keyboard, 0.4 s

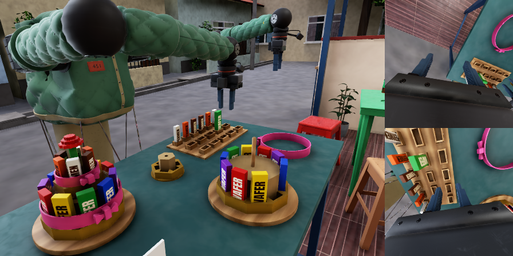R 122 235 888, 0 100 0, 83 0 -56, 34. L 394 124 1140, 0 100 0, -48 0 -88, 74. Base. Camera 391, -1 34 94, 100 4 0

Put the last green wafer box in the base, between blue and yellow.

R> a15 w69 e3
